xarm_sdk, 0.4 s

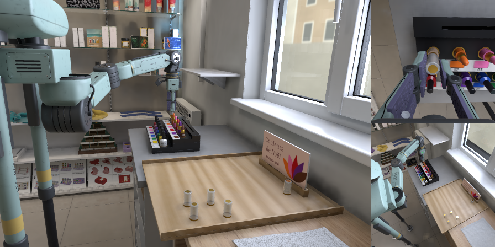R 609 538 129, 0 0 -100, 1 -100 0, 19. Base. Camera 390 -801 402, 21 95 -25, 98 -21 2
arm.set_servo_cartesian([609.1, 537.6, 128.5, 180.0, -0.2, 0.5])
arm.set_gripper_position(134)
base.move(0.0, 0.0, 0.0)

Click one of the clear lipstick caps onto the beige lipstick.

arm.set_servo_cartesian([609.1, 537.5, 117.6, 180.0, -0.2, 0.5])
arm.set_gripper_position(76)
